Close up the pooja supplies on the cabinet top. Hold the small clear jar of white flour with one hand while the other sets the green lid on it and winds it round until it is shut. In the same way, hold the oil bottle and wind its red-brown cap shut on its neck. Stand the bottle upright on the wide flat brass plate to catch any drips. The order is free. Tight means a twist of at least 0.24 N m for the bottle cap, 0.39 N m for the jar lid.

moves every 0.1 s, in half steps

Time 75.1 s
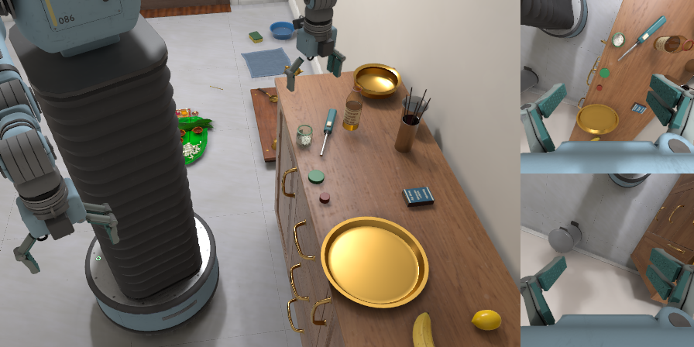C547 R421676362500600500585500553120e391637411 L532685495500600500585500553120e511592539

hold
R500504500 L500504500
R500516500e500518500 L500518500e500518500
R500530500e500532500 L500530500e499532502
R500534500e500536500 L500532500e499538504
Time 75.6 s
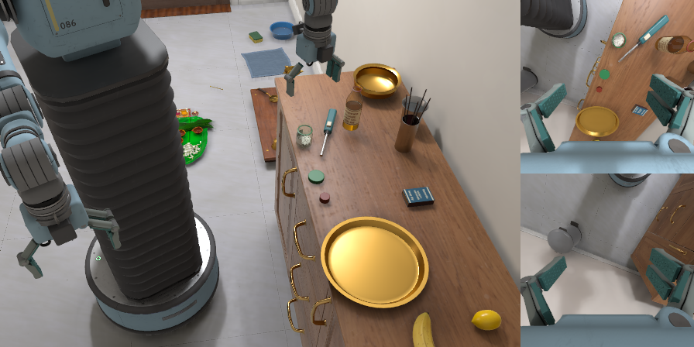C547 R421680362500600500585500553120e390641411 L532690495500600500585500553120e511595538

R500516500 L501516498e499520504
hold
hold
hold
hold
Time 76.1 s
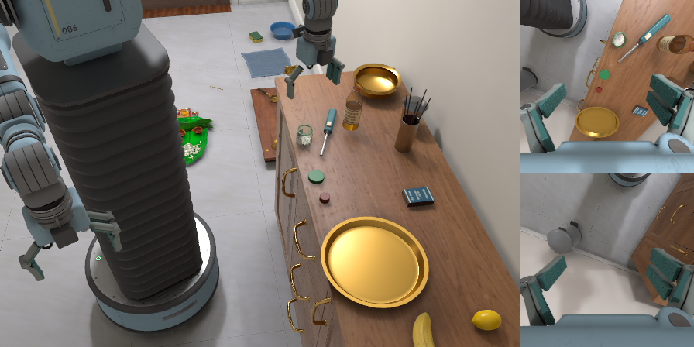C547 R421681362500600500585500553120e391643411 L532691495500600500585500553120e511598539

hold
L497502503
L497514513503496500500
L495532532507490498500
L491552552509482495500
L487568567510476490500
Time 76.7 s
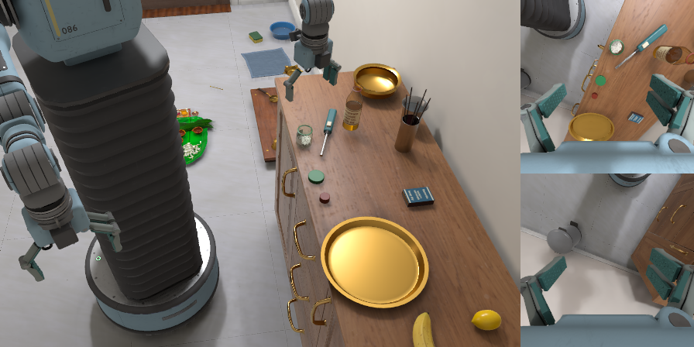C547 R421682362500600500585500553120e390643411 L531697501501600504581497558120e512603543

L484582573509470486500
L481584567505466481500
L477584556500460474500
L475576537491458470500e473592561
L476562519483456468500e460594561
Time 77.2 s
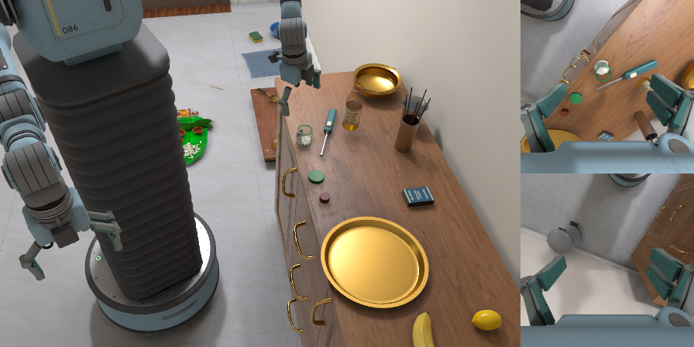C547 R421681362500600500585500553120e390643411 L527718516517598507557484581120e509627560

L478548505475452467500
L481530495471454469500
L485518490470460473500
L489508491474468478500
L494504492480478486500
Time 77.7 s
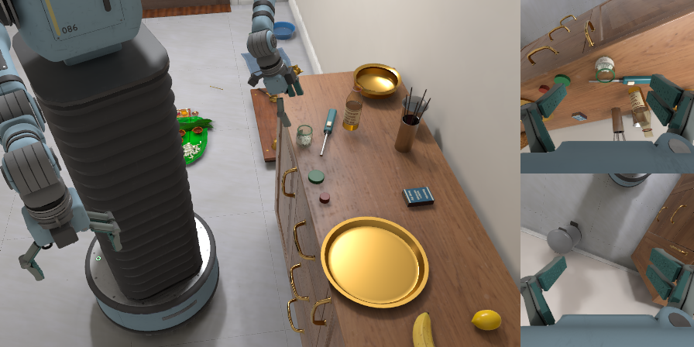C547 R421681362500600500585500553120e390643411 L522726516540591496520496598120e497646572

L497500495491488492500
L497500497497496497500
hold
hold
hold
L504506501500500500460
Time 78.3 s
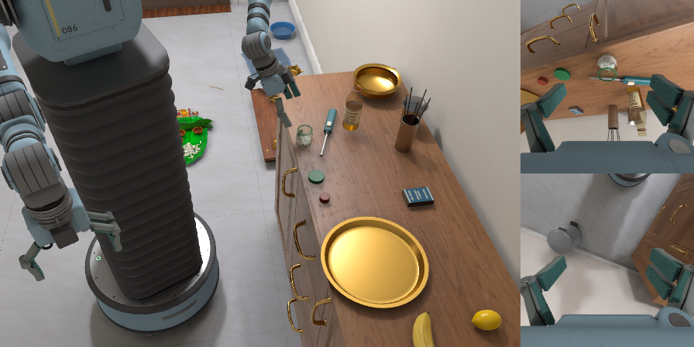C547 R421681362500600500585500553120e391643411 L522726515543590494515500599120e495649573

L508514499500500500460
L514526499500500500460
L518538500500500500461
R500500500 L523546498
L523548498
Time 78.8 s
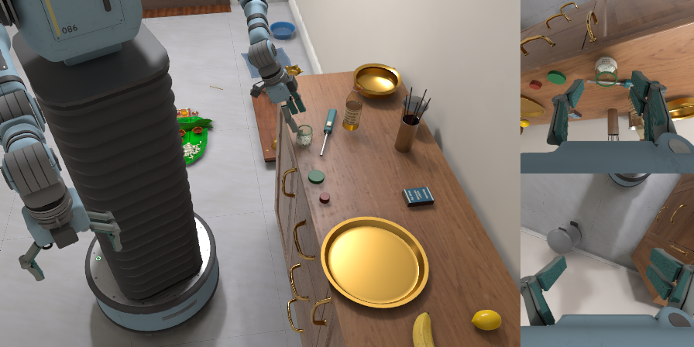C547 R421681362500600500585500553120e391643411 L526734515543590494515500599075e488661573

L521546497
L518542497
L513530497
L507518498
hold
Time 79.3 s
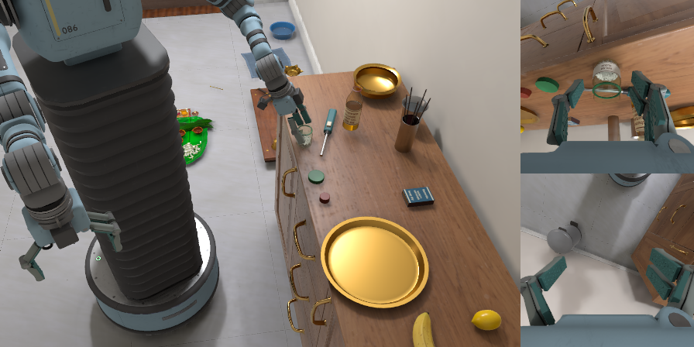C547 R421681362500600500585500553120e391643411 L530743514543590494515500599075e482671569

L502502501
hold
L500500500500500500468
hold
hold
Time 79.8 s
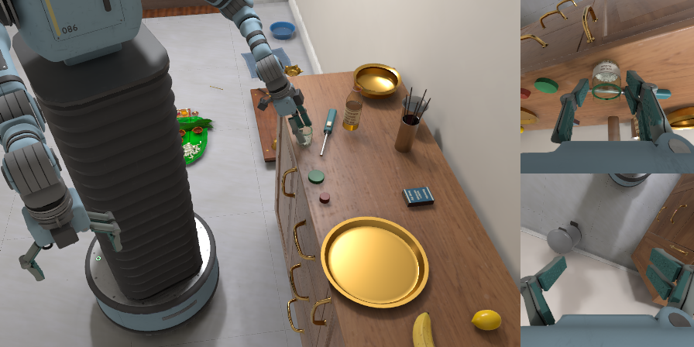C547 R421681362500600500585500553120e391643411 L530744514543590494515500599050e481671569

hold
hold
hold
L500498500500500500495
hold
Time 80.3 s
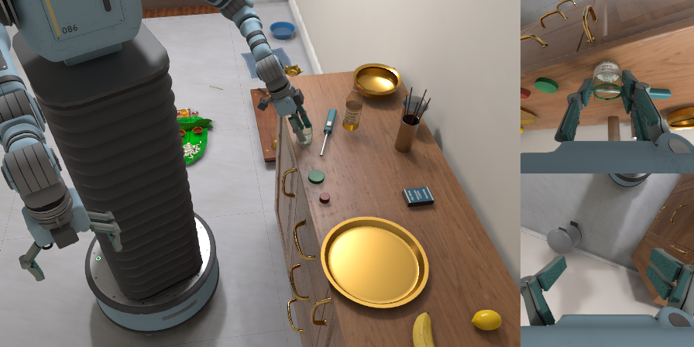C547 R421681362500600500585500553120e391643411 L531744514543590494515500599046e481671569

hold
L500500500
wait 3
R505504507503504497496 L500492500
R514510514509510492492 L498482499
R525518526517518486500 L495470493500504500500
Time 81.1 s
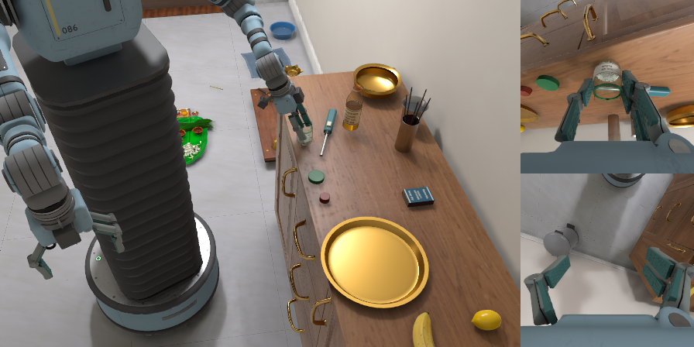C547 R423683364504600504587495549112e390643411 L530741514543590494515500599045e483670569

R533524535524526481496 L491460485500506500500
R541530541530534476500 L482452465500512500500
R544532544536538472497 L476452444500520500500
R545530542540540471500 L471456422500528500500
R542526540540540471496 L468464406500532500500
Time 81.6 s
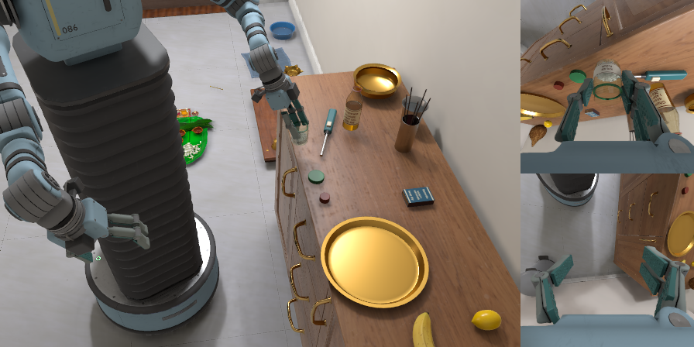C547 R434690375530592526593466514102e388648411 L525730501542590487531499595045e485669567

R544524538541540472500 L467468395497536500500
R544524538541540472496 L470470392497538500500
R543524536543540473500 L473470395497536500500
R545524537546540473496 L471470393500536500500
R543520536544538474500 L470468395498536499500
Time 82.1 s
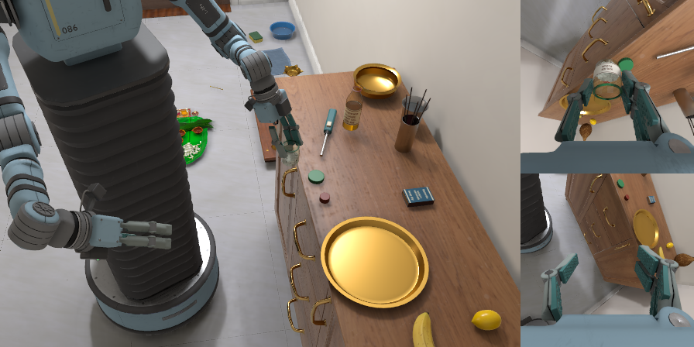C547 R446696384561568540579449466091e383659413 L517722474535590475560499580045e477687545

R542518534544538474497 L469468396497536500500
R540518533544538474500 L467466398497536500500
R540518530546538476496 L468464401499536502500
R540518530546538476500 L465462401500536500500
R539516532546536476496 L465464401498534499500
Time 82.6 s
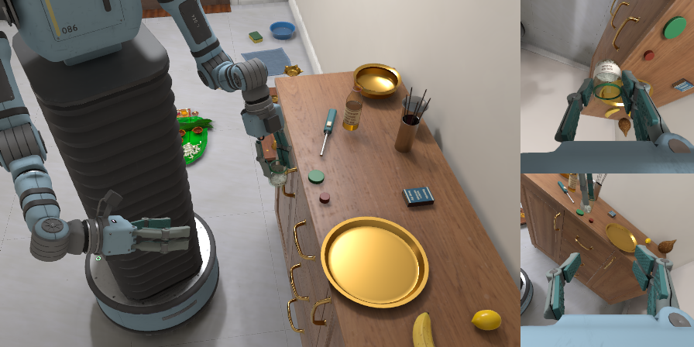C547 R457701392585537537551457425082e378673422 L508713447525590465582499557045e470691516

R539516532546536476500 L463462400497534500500
R537516530547538477497 L462460401497536500500
R537514530546538478500 L459460404497536500500
R536512529545536480500 L460460407497534500500
R540510527541530482500 L457460408497532500500
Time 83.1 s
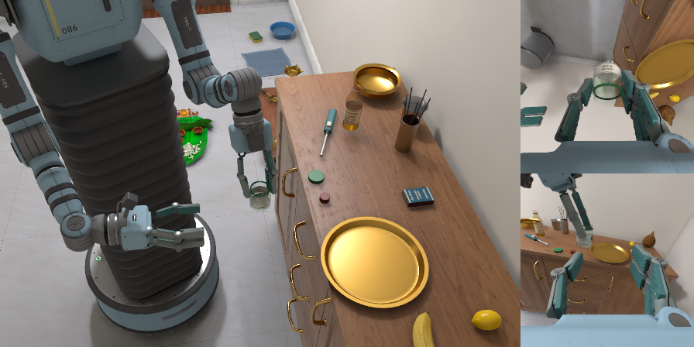C547 R467704400598508516517487402076e377685438 L498703422512590459596500529045e464684491

R543510523533524485500 L456462415498528499500
R553508518522518489500 L454470426498524499500
R561504511512512495500 L456478440497518500500
R559500507 L463488460499510502500
R552500506 L474494478499504502500
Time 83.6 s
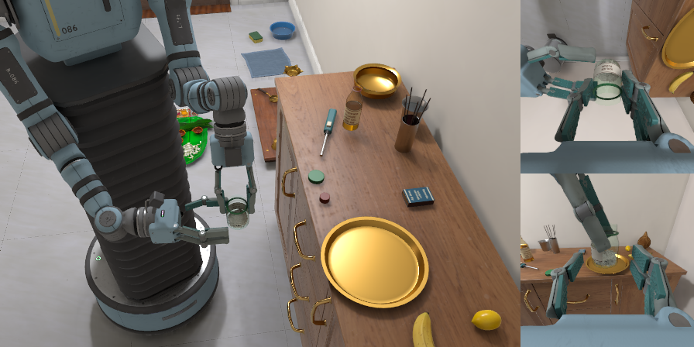C547 R481706403600499506506501400076e386683442 L487697406505590457599500512045e458675476

R539500503 L485498490
R524500502
hold
hold
hold
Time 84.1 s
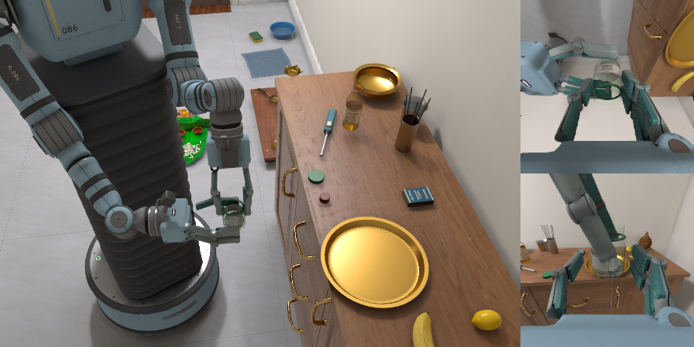C547 R485706403600500506506500400076e390679439 L486697405505590457599500512045e457675476

hold
R500500500500500500465 L500500500
hold
hold
hold
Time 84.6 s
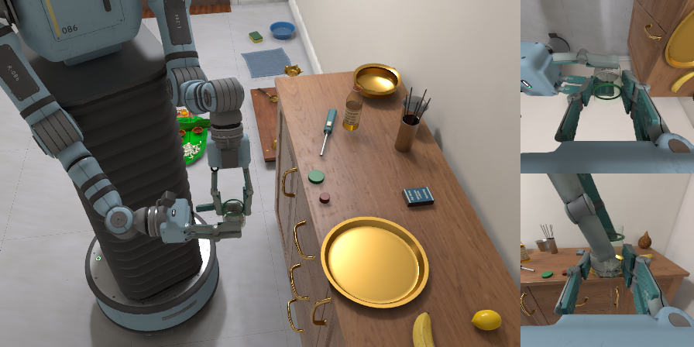C547 R485706403600500505505500400046e390679439 L486697405505590457599500513045e457675476

hold
hold
R500498503500500500493
R500498503500500500504
hold
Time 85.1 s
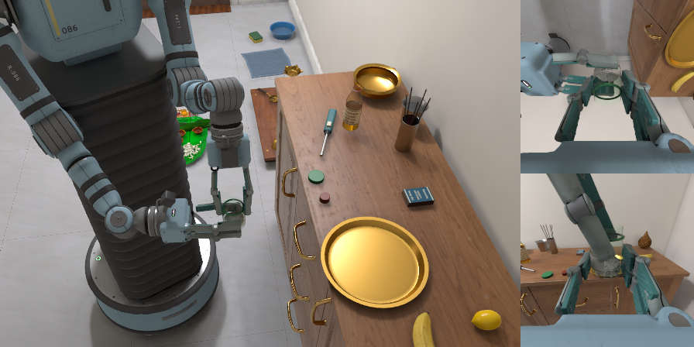C547 R485706403600500505505500400046e390679439 L486697405505590457599500512045e457675476

hold
hold
hold
L500500500
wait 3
L500500500500500500523
hold
hold
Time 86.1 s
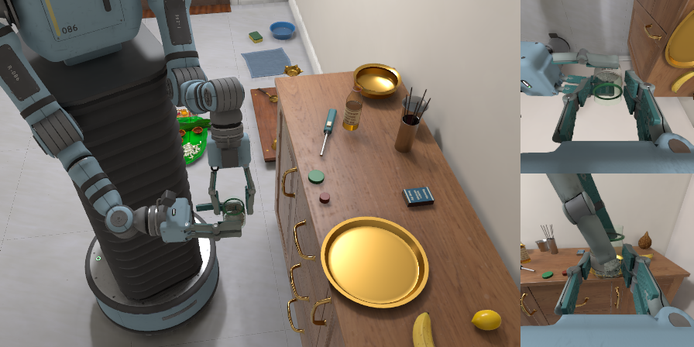C547 R485706403600500505505500400046e390679440 L486697405505590457599500512063e457675476

hold
hold
L500492497
L499484494
L502470488498498499500
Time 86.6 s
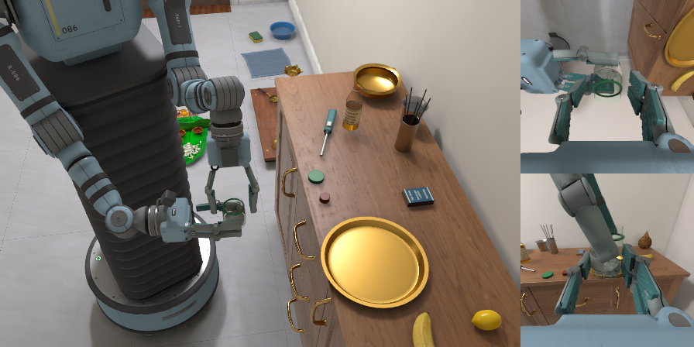C547 R485706403600500505505500400046e390679440 L486695405505590457599500512068e457674475

L507456485498496499500
L523446485497490503500
L540444489496480505500
R500500500 L563462502494466508500
L580484516494454511500
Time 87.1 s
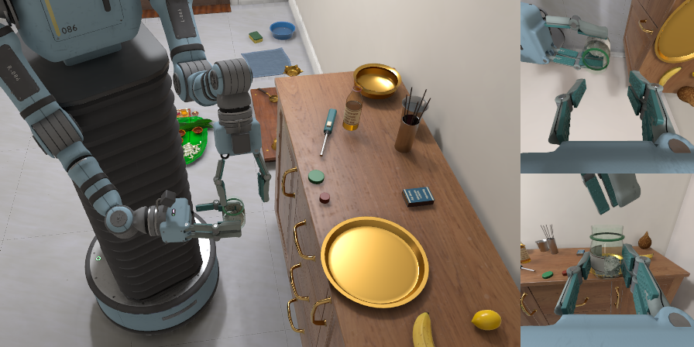C547 R485706403600500505505500400046e390679440 L493684402509589455596504526068e464667471

L587512533498448512500
L580538545501446514500
L569558554504446514500
L560570562507444516500
L552574566507446516500
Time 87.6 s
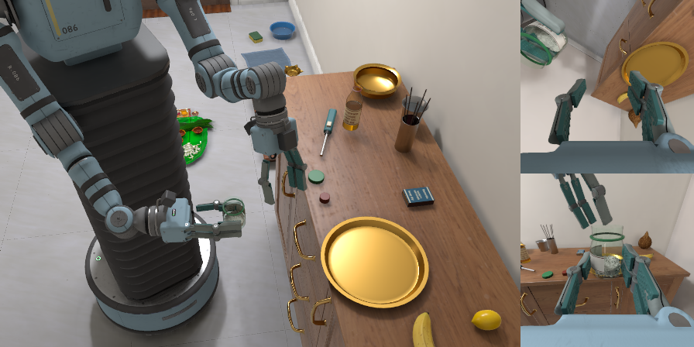C547 R485706403600500505505500400046e390679439 L513694414517592464572514568068e475670479

L548574571509446518500
L544574575509444518500
L540570580509444518500
L538568583509444518500
L538566586509442518500
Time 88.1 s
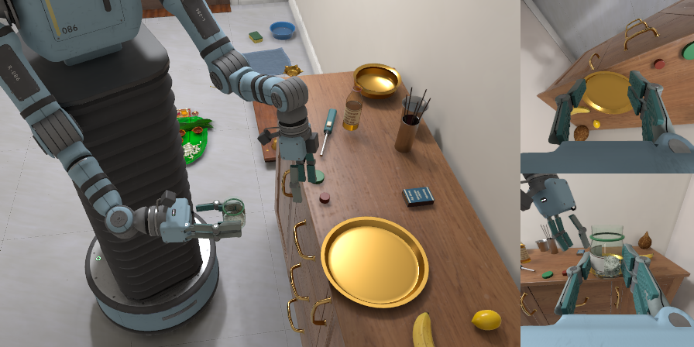C547 R485706403600500505505500400046e390679439 L525713433515596478528517595068e482675492

L537564587509442518500
L533562586507442516500
L532562591509440515500
L529556591509442515500
L527554597509440515500
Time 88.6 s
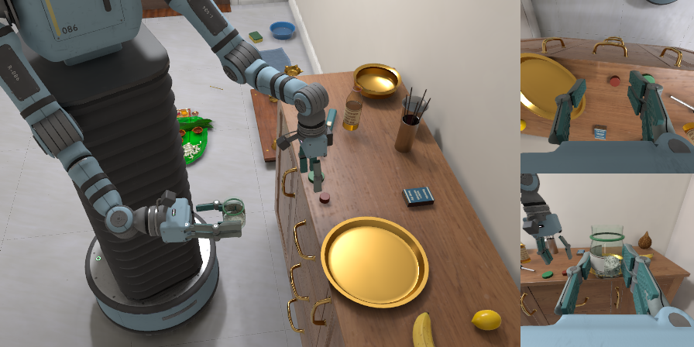C547 R485706403600500505505500400046e390679439 L534729456508599492474510596068e489677505

L524552597508438512500
L520546586508444509500
L514536571506454508500
L509524552505468507500
L506514534503480503500
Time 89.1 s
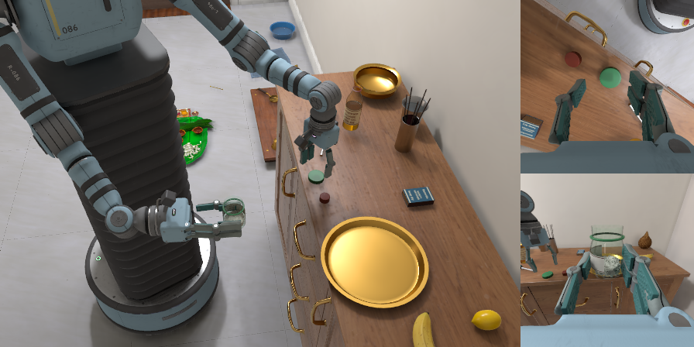C547 R485706403600500505505500400046e390679439 L539740476500600499433501575068e493677516

L501506514
hold
L499500502500500500500
hold
hold
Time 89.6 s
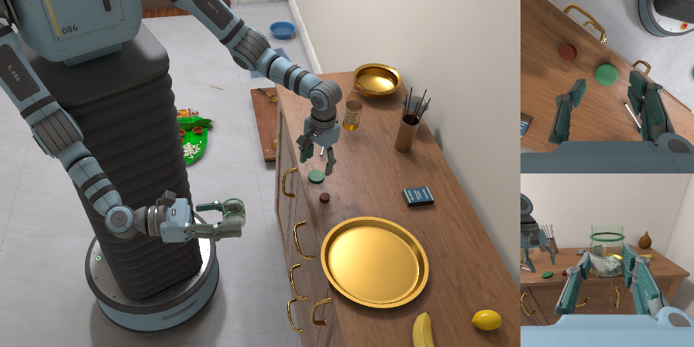C547 R485706403600500505505500400046e390679439 L539741478500600500430500572068e493677517

L498508499
L498516499
L500526500
L501534498
L501536498
